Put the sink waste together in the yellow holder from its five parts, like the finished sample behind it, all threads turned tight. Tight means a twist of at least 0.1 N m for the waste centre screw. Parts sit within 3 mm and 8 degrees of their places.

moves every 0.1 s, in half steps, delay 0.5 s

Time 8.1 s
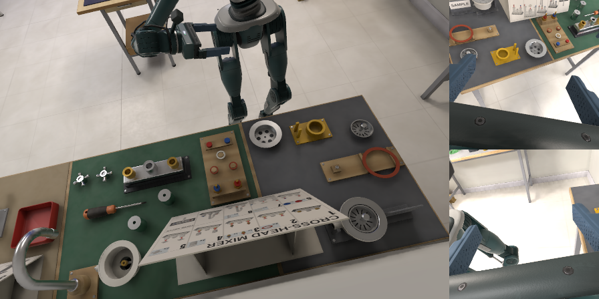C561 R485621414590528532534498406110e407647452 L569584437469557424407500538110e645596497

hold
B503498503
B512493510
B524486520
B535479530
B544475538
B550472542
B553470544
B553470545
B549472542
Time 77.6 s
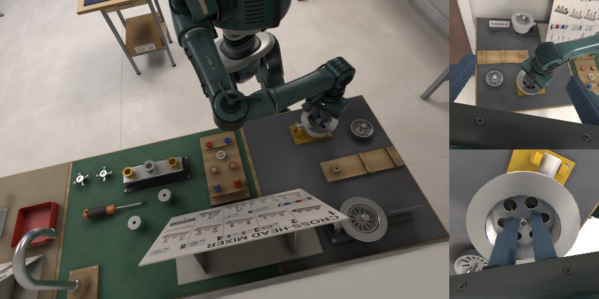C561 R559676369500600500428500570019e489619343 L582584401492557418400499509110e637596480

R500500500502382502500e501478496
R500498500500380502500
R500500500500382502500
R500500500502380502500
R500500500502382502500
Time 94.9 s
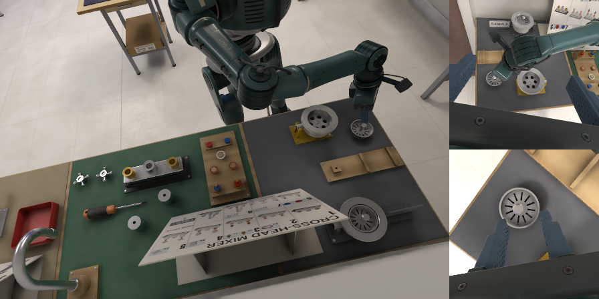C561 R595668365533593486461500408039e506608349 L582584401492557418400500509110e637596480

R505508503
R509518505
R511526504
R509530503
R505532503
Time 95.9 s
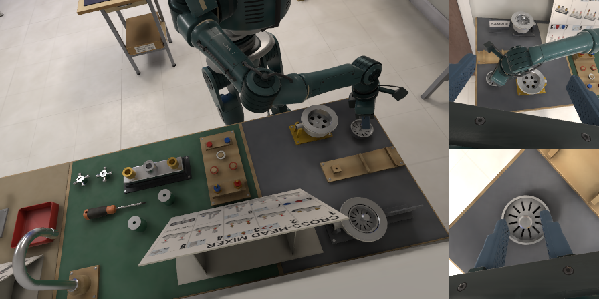C561 R598678366536592487465500406039e509614351 L582584401492557418400499509110e637596480

hold
R500500500500500500473
hold
hold
hold
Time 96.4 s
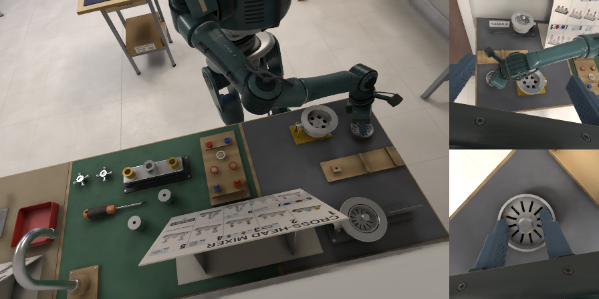C561 R598683366536592487465500406039e509616352 L581584401492557418400500509110e637596480

hold
hold
hold
hold
R500478500
R500452500
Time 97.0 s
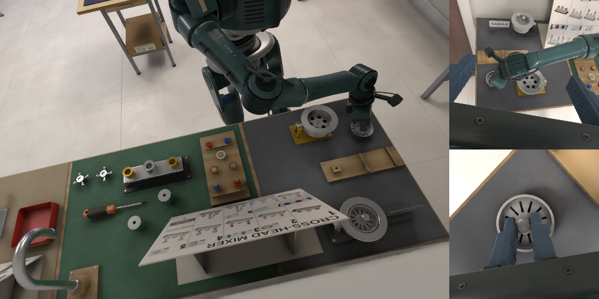C561 R598683366536592487465500406017e509616352 L582584401492557418400500509110e637596480

R500428500
R498416502
R488412514
R473420524
R450450540
R425484550e464480477
R407500537498502500500
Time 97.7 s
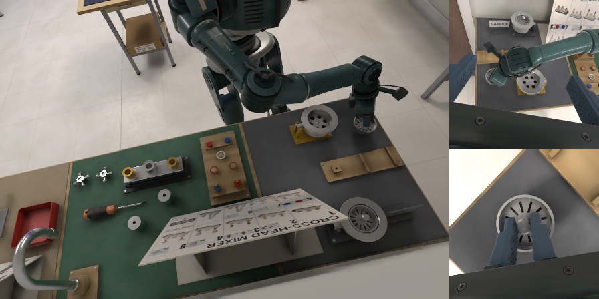C561 R598672366536592487465500406017e508609350 L582584401492557418400499509110e637596480

R399500514
R399502485
R405504464
R432514466500502502500
R458522476
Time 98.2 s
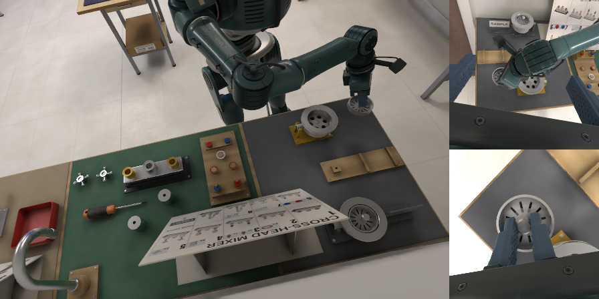C561 R585658375536592486465499406017e499602344 L582584401492557418400499509110e637596480

R480518487
hold
hold
hold
R500502500
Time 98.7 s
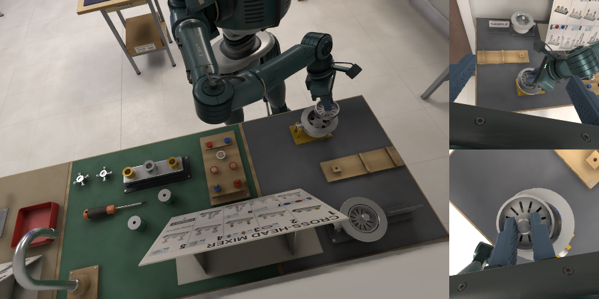C561 R562659370536592485464499407017e479602337 L581584401492557418400500509110e637596480

R500504500498500502500
R500508500
R502510500
R500510500
R500510500
R500510500
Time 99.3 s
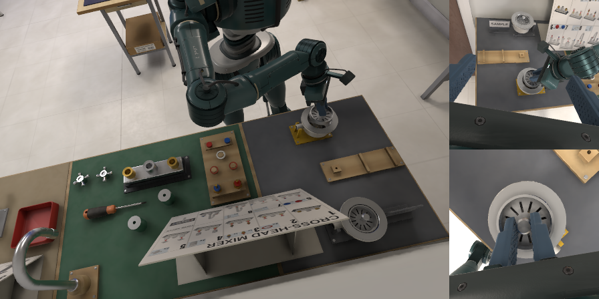C561 R560661369535592484464498407017e479603337 L581584401492557418400500509110e637596480

R500512500
R500512500
R500512500
R500510500
R500510500
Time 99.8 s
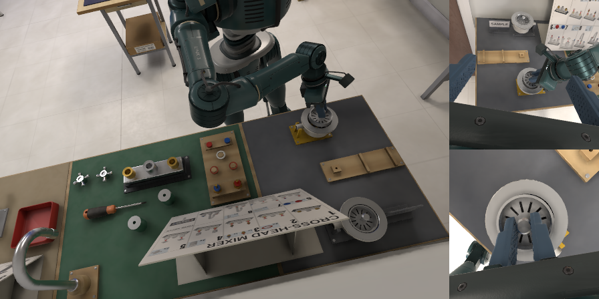C561 R560664369534592484464497407017e479605337 L581584401492557418400500509110e637596480

R500510500
R500512500
R500508500
hold
R500502500
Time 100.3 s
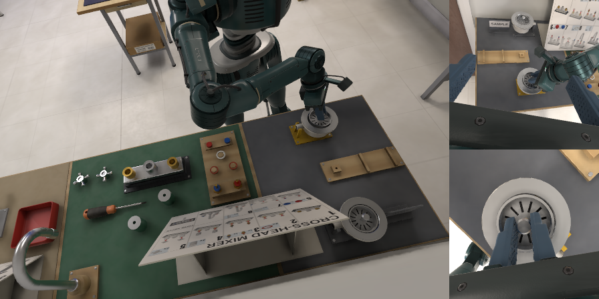C561 R560667369535592484464497407017e479606337 L582584401492557418400500509110e637596480

hold
hold
R500502500500500500514
hold
hold
hold
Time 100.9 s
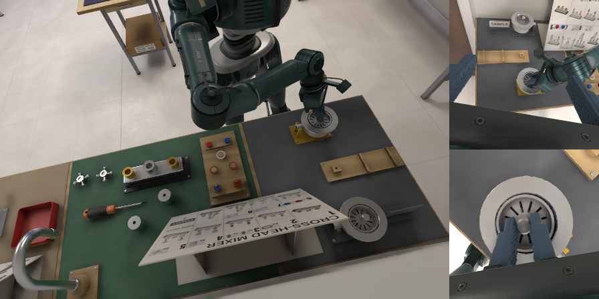C561 R560669369535592484464498407017e479607337 L581584401492557418400500509110e637596480

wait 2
R500478500
R498456500500500500539e497472496
R492434501e493454495
R482420503
R464412502
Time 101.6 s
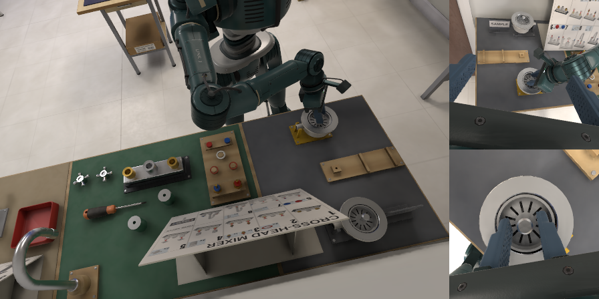C561 R560669369535592484464498407031e479608337 L582584401492557418400499509110e637596480

R448414504
R448428504
R458446503
R476470502
hold
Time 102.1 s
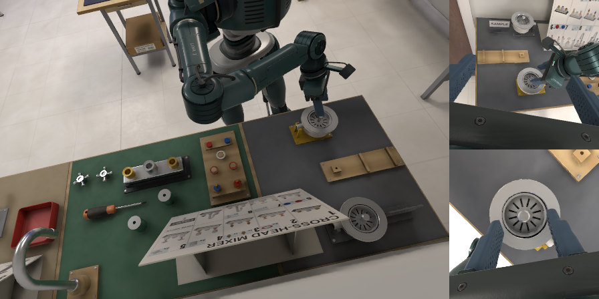C561 R556651369535592484464497407063e475597336 L582584401492557418400499509110e637596480

hold
hold
hold
hold
hold
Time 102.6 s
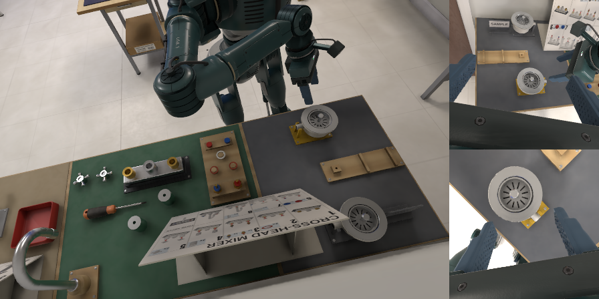C561 R547639370535592484464497407070e466591336 L581584401492557418400499509110e637596480

hold
hold
hold
hold
hold
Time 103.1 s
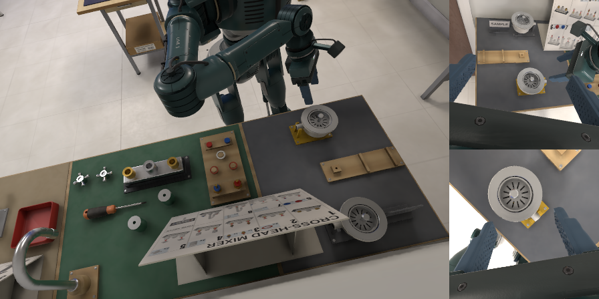C561 R547639370534592484464497407070e467591336 L582584401492557418400500509110e637596480

hold
hold
hold
hold
hold
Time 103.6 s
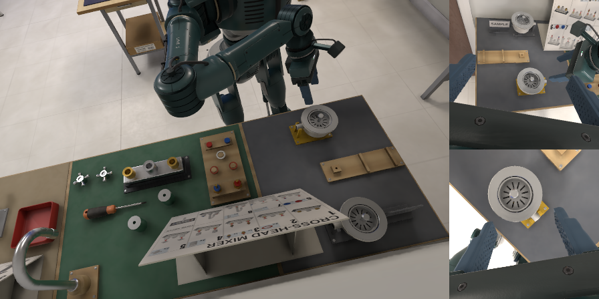C561 R547639370534592484464497407070e467591336 L582584401492557418400500509110e637596480

done
